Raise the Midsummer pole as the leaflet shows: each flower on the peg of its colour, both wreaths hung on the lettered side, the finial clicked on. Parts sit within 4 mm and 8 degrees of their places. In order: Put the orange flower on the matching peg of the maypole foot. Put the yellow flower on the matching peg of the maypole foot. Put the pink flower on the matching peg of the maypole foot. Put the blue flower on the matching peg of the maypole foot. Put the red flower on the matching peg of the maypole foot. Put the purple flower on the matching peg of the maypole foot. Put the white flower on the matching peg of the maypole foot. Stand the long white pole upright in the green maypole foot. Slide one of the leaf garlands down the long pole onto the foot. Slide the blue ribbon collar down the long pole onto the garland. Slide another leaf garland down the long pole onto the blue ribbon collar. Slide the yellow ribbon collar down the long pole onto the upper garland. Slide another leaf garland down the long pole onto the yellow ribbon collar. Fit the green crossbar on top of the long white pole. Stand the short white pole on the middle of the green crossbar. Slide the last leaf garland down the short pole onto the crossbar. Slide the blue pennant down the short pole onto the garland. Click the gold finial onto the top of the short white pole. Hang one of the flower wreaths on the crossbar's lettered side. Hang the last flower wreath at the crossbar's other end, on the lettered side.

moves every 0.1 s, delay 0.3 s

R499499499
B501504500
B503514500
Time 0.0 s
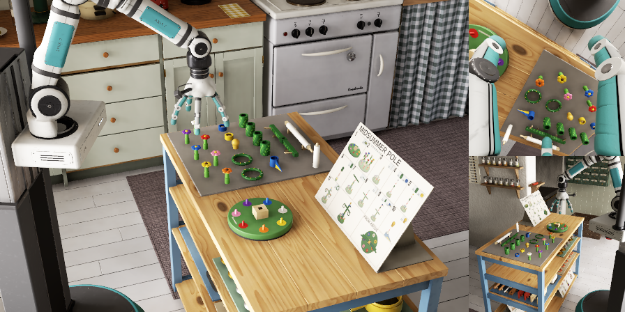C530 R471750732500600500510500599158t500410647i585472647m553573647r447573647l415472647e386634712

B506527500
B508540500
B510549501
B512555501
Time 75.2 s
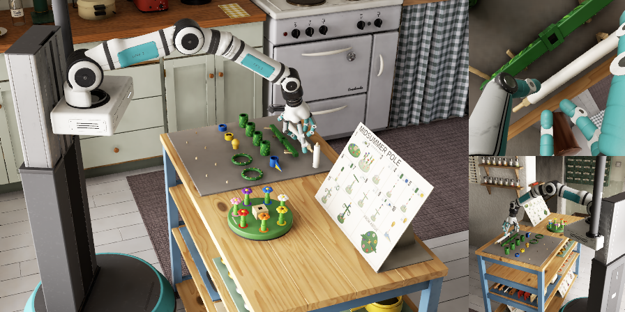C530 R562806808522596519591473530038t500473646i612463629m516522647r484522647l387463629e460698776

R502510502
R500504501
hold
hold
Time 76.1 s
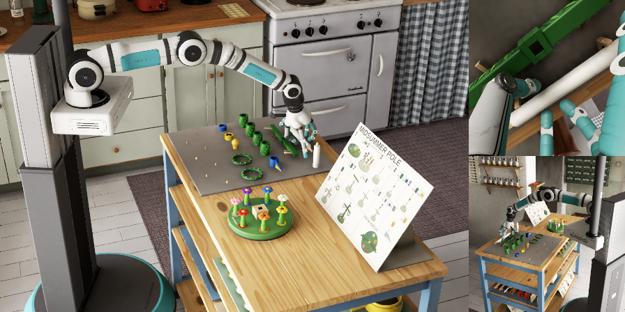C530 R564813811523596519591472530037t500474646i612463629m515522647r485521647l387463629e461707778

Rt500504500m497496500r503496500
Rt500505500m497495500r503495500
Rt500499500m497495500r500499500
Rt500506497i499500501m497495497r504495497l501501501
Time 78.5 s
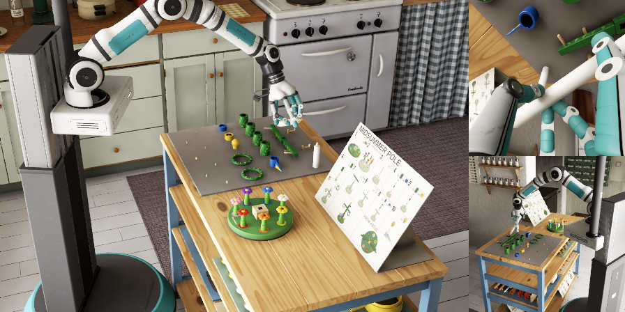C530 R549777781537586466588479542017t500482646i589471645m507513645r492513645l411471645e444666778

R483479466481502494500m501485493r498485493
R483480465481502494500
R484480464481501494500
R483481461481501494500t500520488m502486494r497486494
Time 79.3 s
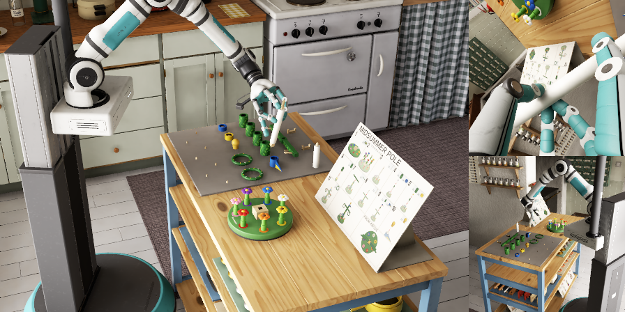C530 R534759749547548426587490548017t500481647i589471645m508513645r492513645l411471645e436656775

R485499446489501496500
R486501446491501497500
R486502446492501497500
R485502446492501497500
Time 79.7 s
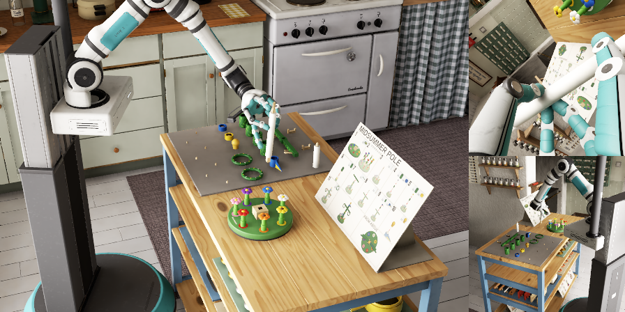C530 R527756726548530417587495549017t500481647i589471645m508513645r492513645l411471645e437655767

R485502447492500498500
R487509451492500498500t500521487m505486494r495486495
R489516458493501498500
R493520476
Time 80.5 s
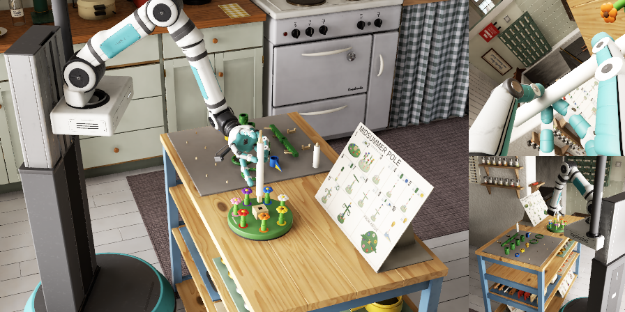C530 R517765690548511413588500548017t500481646i589471645m509513645r491513645l411471645e446665749

Rm505486495r494486495
hold
hold
hold
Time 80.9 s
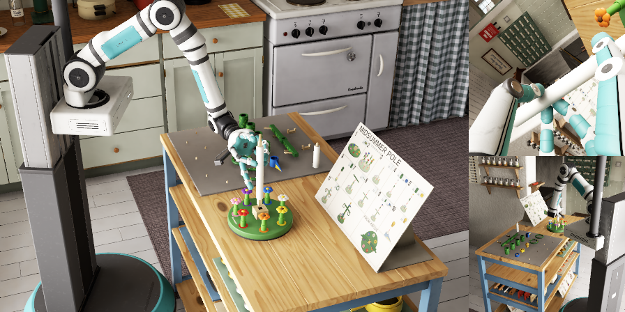C530 R517766690548511413588500548017t500481646i589471645m510513645r491513645l411471645e447666749

hold
R499499500
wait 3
R499501499
R500503499
R501504499
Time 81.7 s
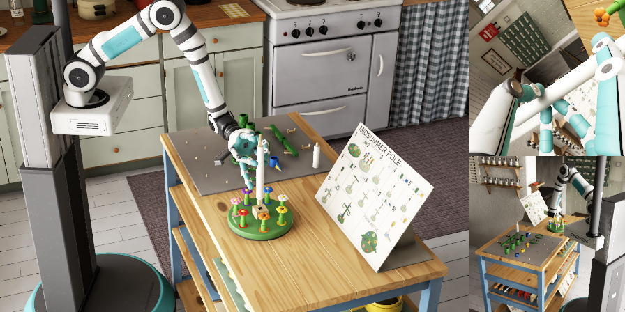C530 R517766691548511413588500548018t500481646i589471645m510513645r490513646l411471645e447666749

R500504499
R499504499
R498505499t500522486m504486495r496486495
R498505500
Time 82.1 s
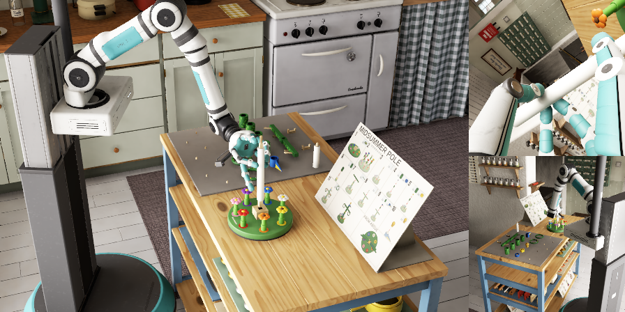C530 R518768691548511413588500548018t500481646i589471645m510513645r490513646l411471645e448667749

R499505500
R499505499
R499505499
R499504499
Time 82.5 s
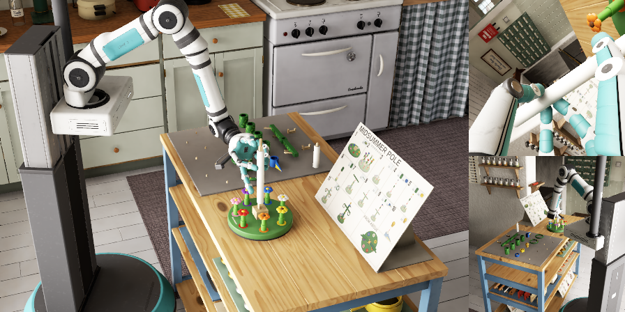C530 R517771691548511413588500548018t500481646i589471645m510513646r490513646l411471645e449669749

R499504500
R499505500
R499505499
R499505499
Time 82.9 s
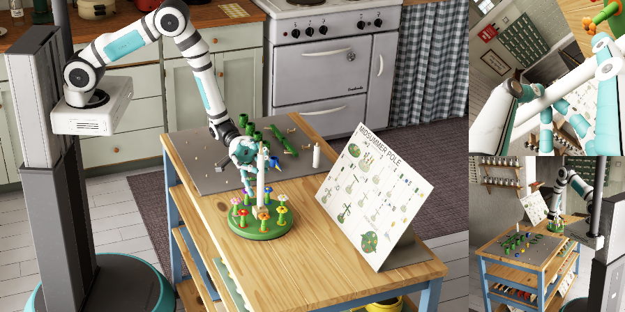C530 R517773691548511413588500548018t500481646i589471645m510513646r490513646l411471645e450671749

R499505499
R499504500
hold
hold
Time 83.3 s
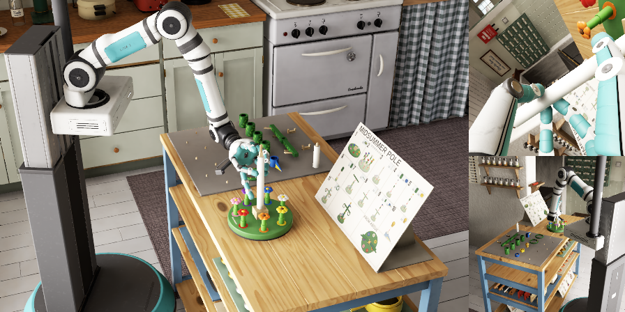C530 R517776690548511413588500548018t500481646i589471645m510513646r490513646l411471645e452673749

R499501499
hold
Rt500517490m499493497r502492497
R499499499t500506497m501497499r499496499
R499498499t500499500m501500500r499500500
R499498499500500500500m501500500
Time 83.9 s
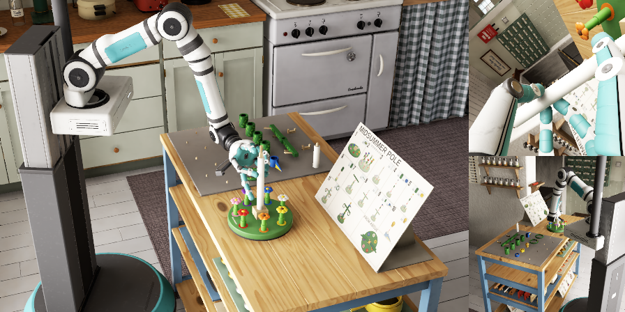C530 R518776691548511413588500548019t500481646i589471645m510513646r489513646l411471645e452674749

Rt500499500r499500500
Rm501500499r499501499
Rt500498499m503502499r497502499
Rt500494499i508497496m506507500r494507500l492498496
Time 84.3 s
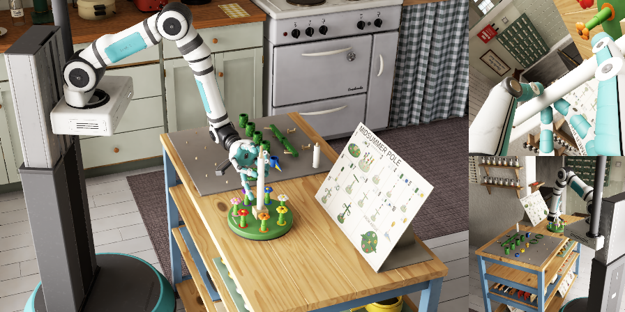C530 R518776690548511413588500548022t500479647i589471645m510515646r489514647l411471645e452674749

R498497500t500489499i513496492m507510500r493509500l487496493
R497488502t500492500i513496492m506508501r495508501l487496492
R495478506i512496492m503505501l487496491
R488474518i512496491l489496492
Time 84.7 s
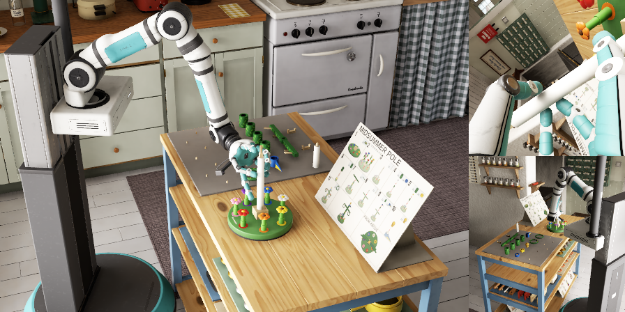C530 R517775691548511413588500548035t500473646i596469642m515520646r484520646l404469642e451673749

R482474528i509497492
R483480527r500501500l495498495
R487488520i503499497
R493495510i502499498
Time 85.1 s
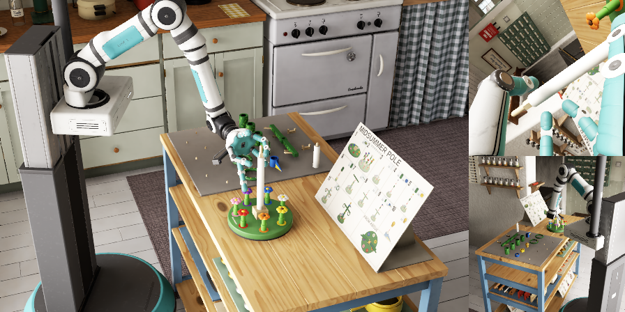C530 R513765698548511413587500548045t500469646i610464632m518524646r482524647l390464632e445663754

hold
Ri504499496
Rl499500500
Rm500501500
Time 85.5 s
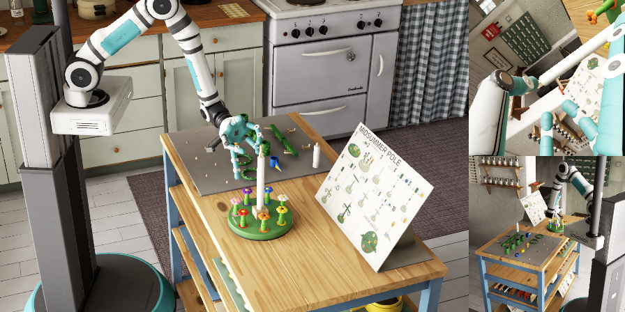C530 R510762704548511413588500548046t500469646i610464632m518524646r482525647l388463629e443660758

Rt500492503i499500500m505507503r495507503l504501504
Rt500475506i491503507m516523506r484522506l513504511
Rt500455504i482506512m527538503r473538503l522507515
Rt500455498i480506511m529540497r471540497l523508514
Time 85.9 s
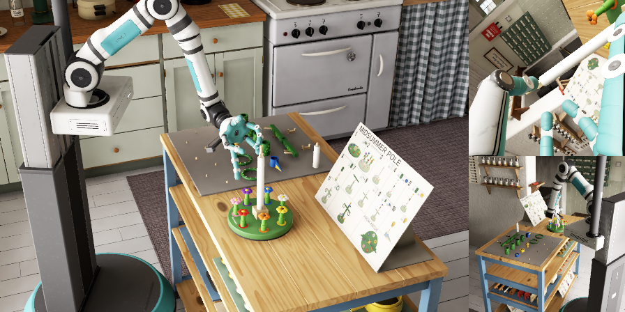C530 R510762704548511413588500548049t500467647i609465632m519526647r481526647l387463629e443660758

Rt500466494m521528494r479528494
Rl508503504
hold
Rm501502499r499502499
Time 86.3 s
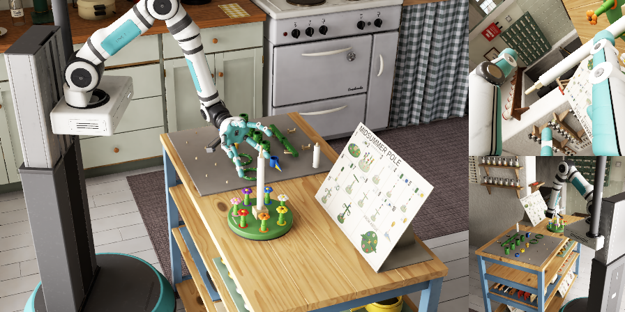C530 R510762704548511413588500548150t500417649i587472647m549568649r451567649l411471645e443660758

Rl501500500
R499500501501500501500t500507500i498501500m499499500r501499500l503501500
R500501508504500502500t500511500i495502500m497496500r503496500l506502500
R501502516507501503500t500512500i492503500m495493500r505493500l508502500
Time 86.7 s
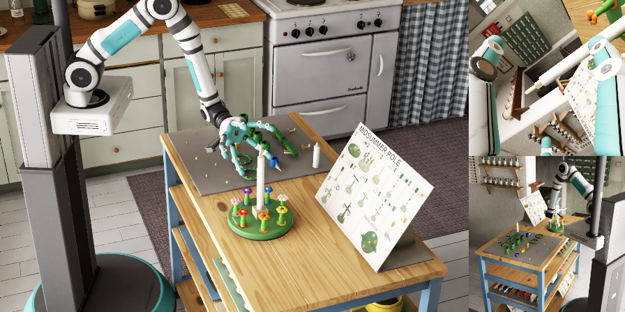C530 R510762704548511413588500548158t500410646i585472647m553573647r447572647l414472647e443660758

R503504526512502505500t500509500i491503500m494492500r506492500l509503500
R504506534516502508500t500506500i490503500m494491500r506492500l509503500
R505506537517502508500t500505500i490503500m494491500r506492500l510503500
R505506537517502508500t500504500i490503500m494491500r506492500l510503500
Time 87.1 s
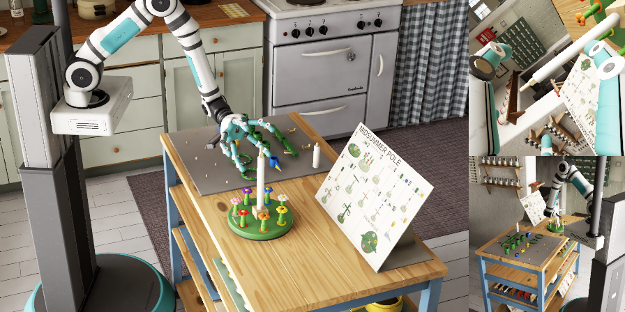C530 R511764711546523414588499547143t500423647i577475647m547566647r452565647l423475647e440657762

R505507537518502509500t500504500i490503500m494491500r506492500l510503500
R505507537518502508500t500505500i490503500m493491500r506491500l510503500
R505507537518502508500t500507500i490503500m493491500r506491500l510503500
R505507537518502508500t500508500i490503500m493491500r506491500l510504500
